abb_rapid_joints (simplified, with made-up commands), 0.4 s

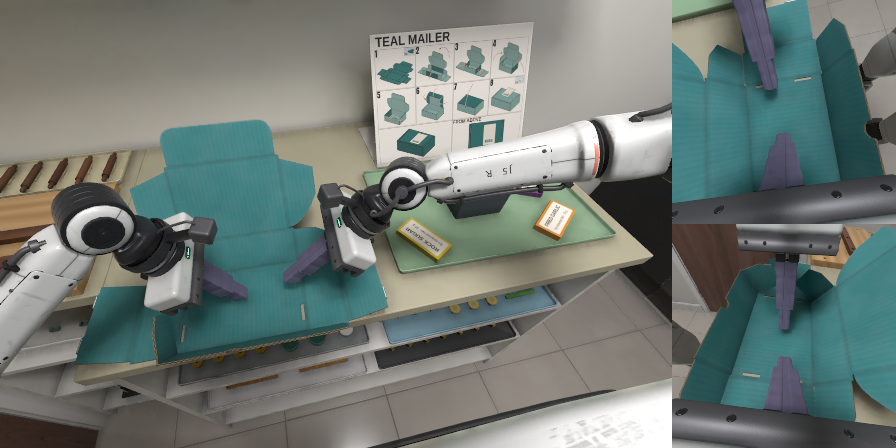R joints 88 39 -112 106 -73 31 -37, 423 4 881, 2 67 -74, 100 -3 0, 0. L joints 36 34 -42 115 61 -95 145, 417 102 868, 8 -33 -94, -100 0 -8, 0. Torso joints 380. Base. Head -12 50. Camera 145 -16 1344, 63 -13 -77, -21 -98 0
T_ROB_R: MoveAbsJ [87.7,38.9,-111.6,106.3,-73.4,30.6,-36.6], v10, fine, tool0;
T_ROB_R: g_MoveTo 0.0;
T_ROB_L: MoveAbsJ [36.2,34.1,-41.7,114.6,60.9,-95.3,144.6], v10, fine, tool0;
T_ROB_L: g_MoveTo 0.0;
Set_torso [379.8];
Set_base [0.0,0.0,0.0];
Set_head [-11.9,50.0];

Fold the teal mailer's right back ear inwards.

T_ROB_R: MoveAbsJ [83.9,45.1,-104.5,91.2,-57.6,47.9,-64.5], v300, fine, tool0;
T_ROB_L: MoveAbsJ [35.0,32.7,-44.2,112.5,57.3,-93.4,144.3], v50, fine, tool0;
Set_head [-11.8,50.0];
